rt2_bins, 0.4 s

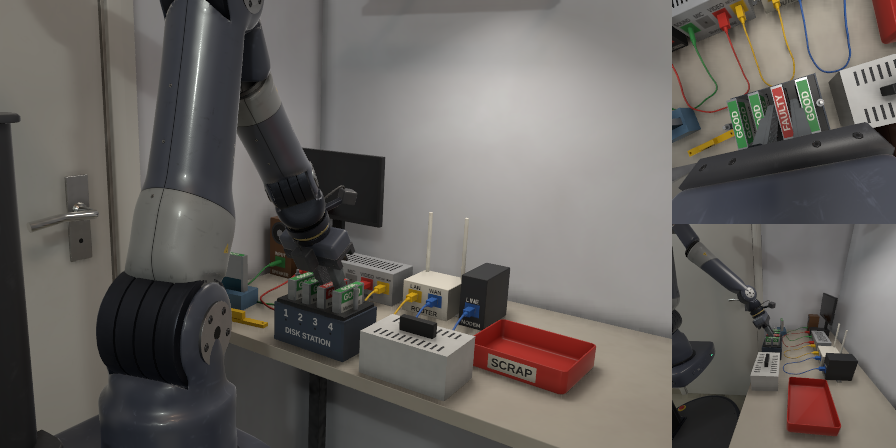R 501 89 109, 51 -2 -86, -4 -100 0, 21. Camera -370 -500 460, 81 54 -23, 56 -83 3

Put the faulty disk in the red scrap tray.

0 128 128 127 128 126 128 255
